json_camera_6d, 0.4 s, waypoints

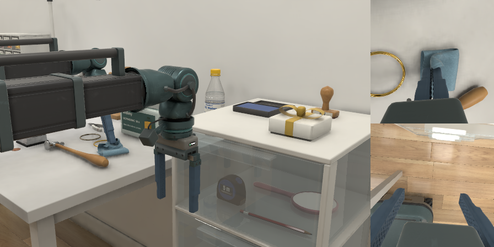R -17 154 776, 0 97 26, 74 17 -65, 80. L -214 47 1097, 25 97 -7, 55 -20 -81, 2. Camera 1112, 0 -97 -26
{"right": {"position": [-0.017, 0.154, 0.776], "rotation": [0.673, -0.191, 0.715, 0.740, 0.174, -0.650], "gripper": 0.080}, "left": {"position": [-0.214, 0.047, 1.097], "rotation": [0.794, -0.163, 0.585, 0.554, -0.203, -0.808], "gripper": 0.002}}

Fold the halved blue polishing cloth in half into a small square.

{"right": {"position": [-0.017, 0.154, 0.776], "rotation": [0.673, -0.192, 0.714, 0.740, 0.174, -0.650], "gripper": 0.080}, "left": {"position": [-0.214, 0.047, 1.097], "rotation": [0.799, -0.163, 0.578, 0.548, -0.195, -0.813], "gripper": 0.030}}
